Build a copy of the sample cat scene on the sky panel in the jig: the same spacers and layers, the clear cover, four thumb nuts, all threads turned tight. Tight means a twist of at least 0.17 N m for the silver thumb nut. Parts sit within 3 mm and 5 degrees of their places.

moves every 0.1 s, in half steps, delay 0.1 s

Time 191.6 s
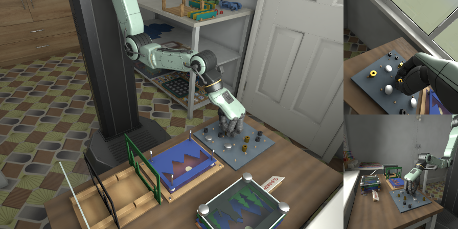C538 R552637404500600500572500431005t520543648i531566650m507569649r487549574e466589481

Rt500508497m500495498r500501497
R500494500r500501497
R498482499i499495498r500501497
R489466496
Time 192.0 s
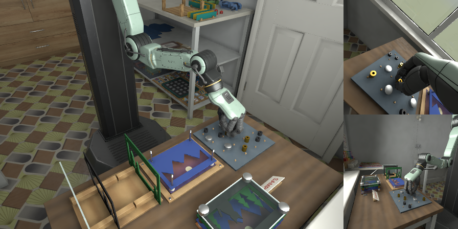C538 R552637404500600500572500431005t520543648i531566650m508569650r487550570e466589481

R472448489t499509498r500502498
R449444481
R429448472t500511497m500495498
R418456469
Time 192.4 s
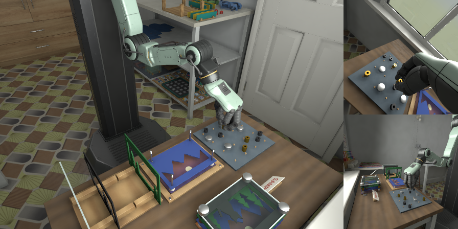C538 R546627401500600499572499431005t520543648i531565649m508569650r487552567e464590480

R412462467
R414472466i499495498
R420480469
R434488476
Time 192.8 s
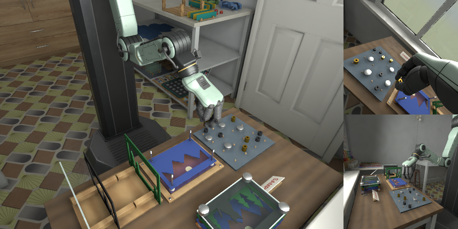C538 R527618394501600500572499431004t520543648i531565649m508569650r487552567e458591480

R457494484
R478498491
R491500495
hold
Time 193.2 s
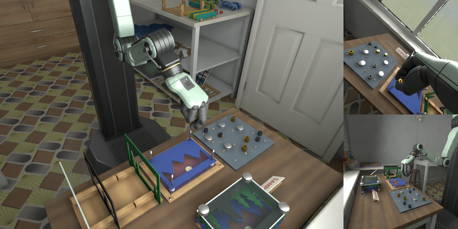C538 R517616390501600500572500431004t520543648i531565649m508569650r487552567e455591479

hold
hold
hold
R499508502
R499516502
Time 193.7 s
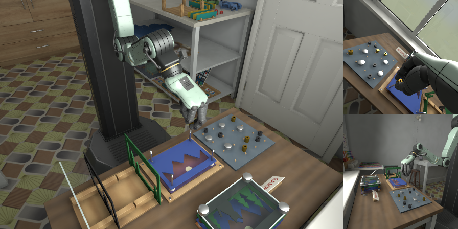C538 R517617390500600500572500431004t520543648i531565649m508569650r487552567e455591479

R499520502
R499520502
R500526500
R500532500
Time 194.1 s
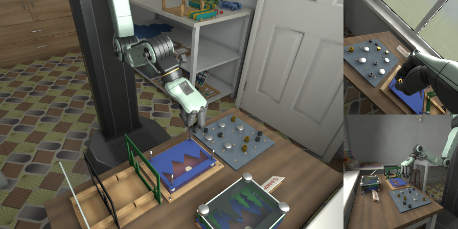C538 R517621391500600500572500431004t520543648i531565649m508569650r487552567e454591480

R498540499
R497544501
R499534502
R500520500
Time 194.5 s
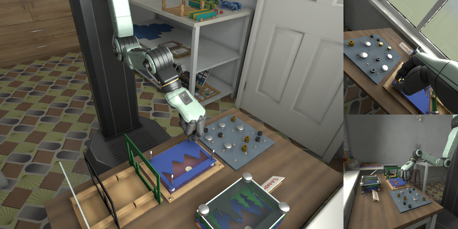C538 R516630391500600500572500431004t520543648i531565649m508569650r487552567e453592482

R500510500
hold
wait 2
Rt500505498i499498499m500497498
Rt500501500i500499500m500499500
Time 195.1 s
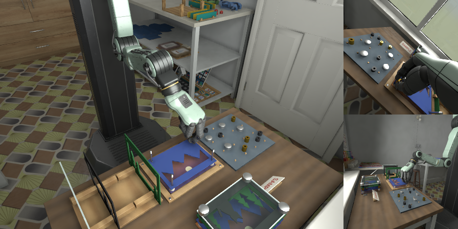C538 R516632391500600500572500431004t520543648i531565649m508569650r487552567e453592483

Rt500499500i500501500m500501500
hold
Rt500499500i500501500m500501500
Ri500501500m500501500
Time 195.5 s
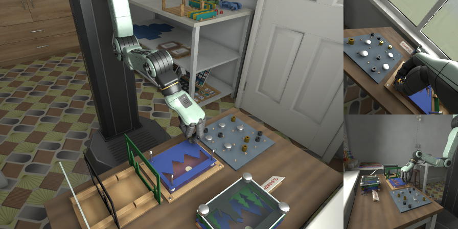C538 R516632391500600500572500431008t520542648i531566650m508571650r487552567e453592483

Rt500495500i500506500m500505500r500500501
Rt500495500i500509500m500506500r500498505
Ri500507500m500504500r500498506
Rt500499500m500501500r500499506
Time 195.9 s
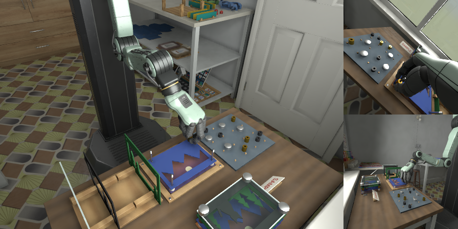C538 R516632391500600500572500431016t519538649i531572650m508575650r487551569e453592483

Rr500499506
Rr500499506
R500494500r500498505
R500484500
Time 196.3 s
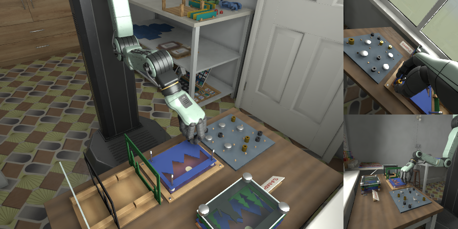C538 R516632391500600500572500431020t519537648i531575650m508576650r487549577e453592483

R504464501
R509444505500498500500
R527448519500492500500
R556472541502486501500
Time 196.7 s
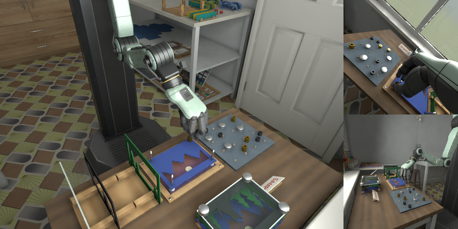C538 R517624391500600500573500431020t519537649i531575650m508576650r487548580e454592482

R574492556502482501500
R580502558500482500500
R580508558500484500500
R578512557501484498500
